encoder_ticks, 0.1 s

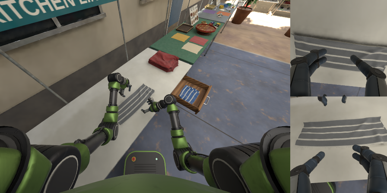R joints -7 2 105 59 -103 45, 507 -5 890, 43 56 -71, 79 -61 0, 69, tips 0 -44 145, 12 43 147, -12 42 147. L joints -1 23 91 22 -83 147, 640 171 908, -3 2 -100, 79 -61 -4, 59, tips 0 39 146, 12 -38 146, -12 -37 146. Torso joints 617. Base. Head 0 55. Camera 106 0 1612, 57 0 -82, 0 -100 0
1968,2066,3247,2723,873,2555,69,0,-44,145,12,43,147,-12,42,147,2033,2311,3084,2294,1105,3720,59,0,39,146,12,-38,146,-12,-37,146,617,0,0,2048,2048,2674

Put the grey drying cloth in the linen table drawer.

1968,2066,3247,2724,873,2555,70,0,-44,145,12,43,147,-12,43,147,2025,2302,3029,2299,1164,3694,60,0,39,145,12,-38,146,-12,-38,146,617,0,0,2048,2048,2672
